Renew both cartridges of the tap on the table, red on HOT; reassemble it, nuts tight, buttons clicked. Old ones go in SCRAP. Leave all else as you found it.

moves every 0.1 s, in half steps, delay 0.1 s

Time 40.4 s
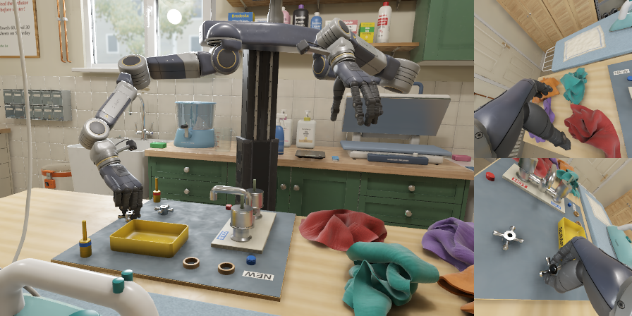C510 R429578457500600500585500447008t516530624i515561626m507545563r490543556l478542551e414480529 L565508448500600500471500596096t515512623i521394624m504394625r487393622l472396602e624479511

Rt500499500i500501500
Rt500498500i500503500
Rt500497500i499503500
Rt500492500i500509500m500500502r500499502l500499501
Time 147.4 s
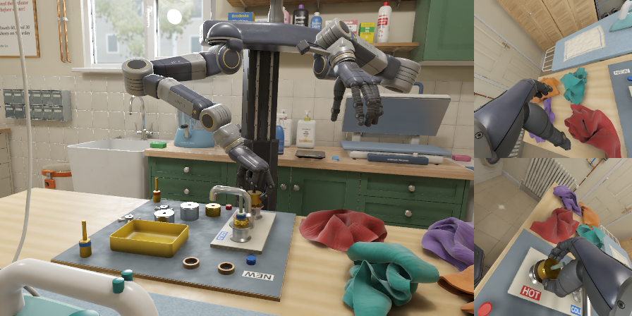C510 R512564470499600500596501473037t515521624i524573625m506573625r490543556l478542551e422485509 L565509448500600500471500596096t515512623i521394624m504394625r487393622l472396602e624478511

R501500502500414500500
R501500502499404498500
R501500502502400499500t499515497i499491498m500492498
R501500502500400500500e566494422
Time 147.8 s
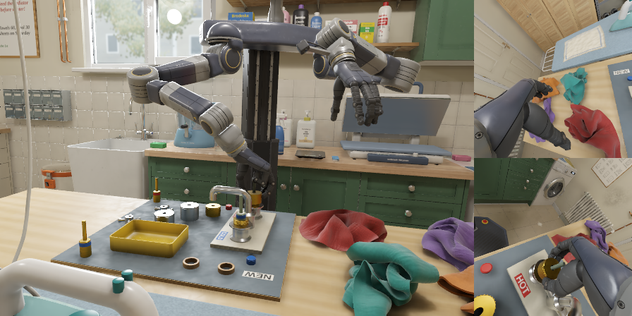C510 R512564470500600499593500537037t515522624i524573625m506573625r490543556l478542551e429490503 L565508448500600500471500596096t515512623i521394624m504394625r487393622l472396602e624478511

R501500502500402500500
R501498502501426502500t500508499i499496499m500496499
R501498502501466502500t501500500i500501500m500500501
R501500502500496500500t500499500i500502500m500502500
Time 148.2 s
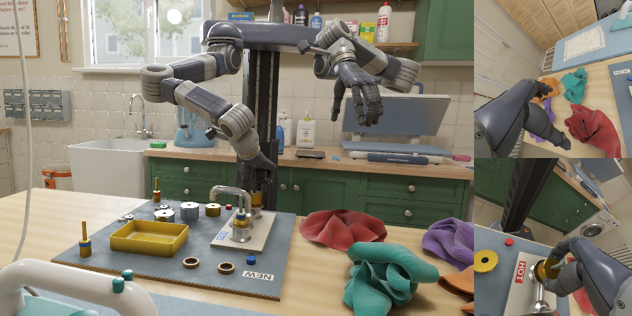C510 R512564470500600500555500584038t515521624i524573625m506573625r490543556l478542551e442489489 L566509447500600500471500596096t515512623i521394624m504394625r487393622l472396602e624478511

R499500503500510500500t500498500i500503500m500503500
R499500504498536501500t500497500i500504500m500504499e475500521
R501500504498574501500t500497500m500503500
R501498502500600500500t500497500r500499502l500499501e433508572
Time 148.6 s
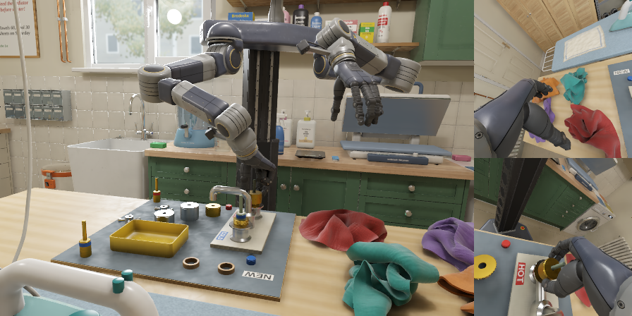C510 R512564470500600499570500571044t515518624i524577625m506577625r490543556l478542551e440489491 L565508447500600500471500596096t515512623i521394624m504394625r487393622l472396602e624478511

R499498504500608500500r500498506l501498505
R499498504500600500500t500498500r500499504l500499504e447492565
R503498503499586498500r501497504l501498504
R503498501499576498500r501498504l501498503
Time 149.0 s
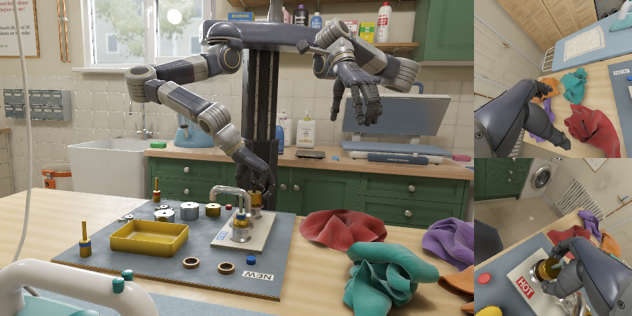C510 R511564470499600500600501503048t515515624i524578625m506578625r490541560l478540555e426490506 L565508448500600500471500596096t515512623i521394624m504394625r487393622l472396602e624478511

R503498503500570500500l501499503e481508538
R503498503500568500500r500500502e491544551
R503500503500568500500r499500502l500500502
R501500502500572500500
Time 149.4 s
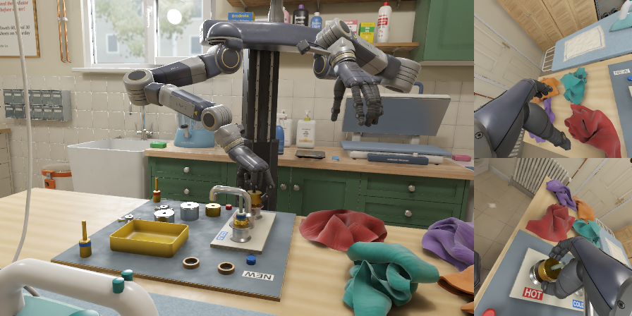C510 R512564471500600500588500452048t515515624i524579625m506578625r491539564l479539558e422492516 L565509447500600500471500596096t515512623i521394624m504394625r487393622l472396602e624478511

R500498500500578500500r500501501l500500501e539606576
R500498500498582501500r500501501
R500500500499592503500
R500500500501602502500e604602536
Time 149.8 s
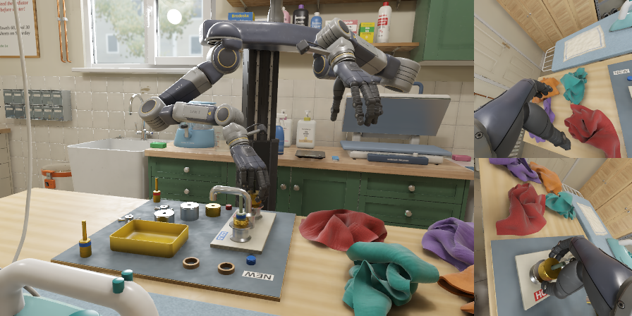C510 R512564471501600500553500415048t515515624i524579625m506578625r490540566l479539559e430514533 L565508448500600500471500596096t515512623i521394624m504394625r487393622l472396602e624478511

R500498500501606502500
R500500500499604503500t500501500i500499500
R501502502501588502500t500509500i500491500m500491500
R500502506501562502500t500503500i499499500m500499500e607538520
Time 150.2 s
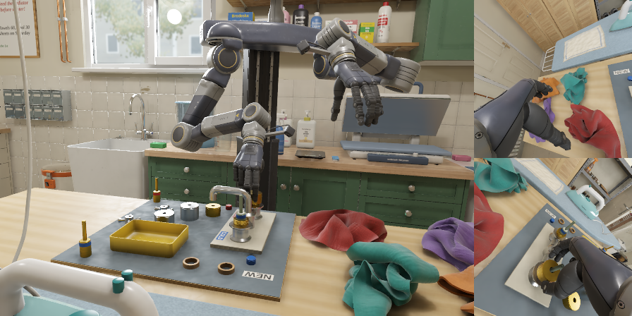C510 R512563469502600499470499405048t515515624i524578625m506578625r490540566l479539560e455534540 L566509447500600500471500596096t515512623i521394624m504394625r487393622l472396602e624478511

R500502506501544504500t501508499i499498499m500498499r500500498l500501499
R499502503501540502500t502513498i499498499m500498499r500500497l501500497
R499502504501540502500t502516497i500494499m500495498r500500497l501501497
R497502505501534502500i500496500m500496499r500500497
